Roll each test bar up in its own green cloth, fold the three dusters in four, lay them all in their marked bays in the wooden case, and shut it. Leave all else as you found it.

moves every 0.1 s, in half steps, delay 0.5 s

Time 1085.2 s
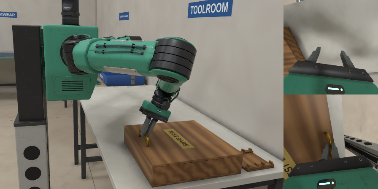C514 R499609500461591487414458472010e514523422 L486581621500600500503500600070e442537702

R502492500500500500504
R506482503
R512468505500500500504
R519454506
R520446504500500498514
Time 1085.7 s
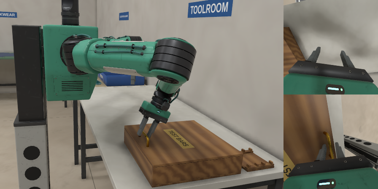C514 R499609500460591487414458472032e514524422 L486581621500600500503500600070e442537702

R522444498501500494500e487476491
R525444486503500490513e472478474
R528442471506502481500e450488456
R531442461508502475513
R528444457508500473500
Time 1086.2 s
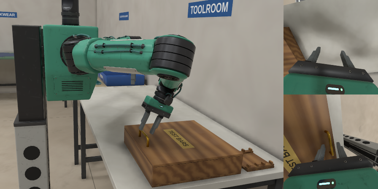C514 R502603501460591487414458472040e513522421 L486581621500600500503500600070e442537702

R526446455508500475510
R524448458506502477500
R520452458504506480509
R517454460505508484500
R515456461505508484509
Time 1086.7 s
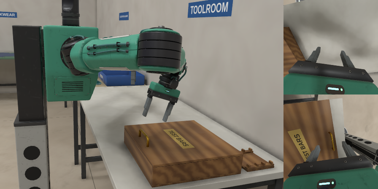C514 R510588496472596491409471471080e503518412 L486581621500600500503500600070e442537702

R513464467503506486500
R510472475501504490500
R505484486
R500494496500500498500
hold
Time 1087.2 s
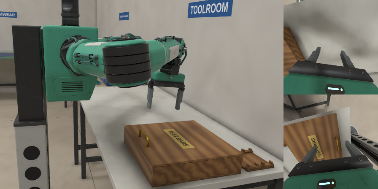C514 R517574485492600498404492473099e485524400 L486581621500600500503500600070e442537702

hold
hold
hold
hold
R498498502
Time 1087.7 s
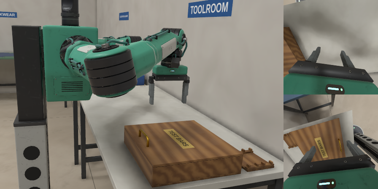C514 R519569479500600500403500476108e478528397 L486581621500600500503500600070e442537702

hold
hold
hold
hold
hold
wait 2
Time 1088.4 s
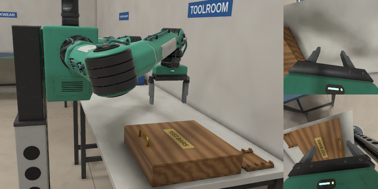C514 R519569480500600500403500476108e478528397 L486581621500600500503500600070e442537702

hold
hold
hold
hold
hold
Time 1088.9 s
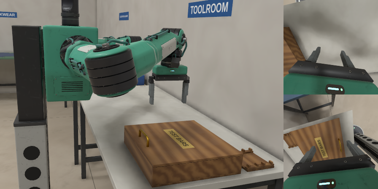C514 R519569479500600500403500476108e478528397 L486581621500600500503500600070e442537702

hold
hold
hold
hold
hold
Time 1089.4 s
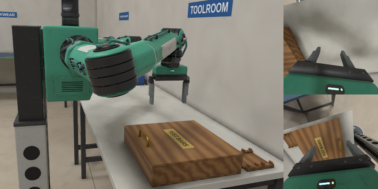C514 R519569480500600500403500476108e478528397 L486581621500600500503500600070e442537702

done
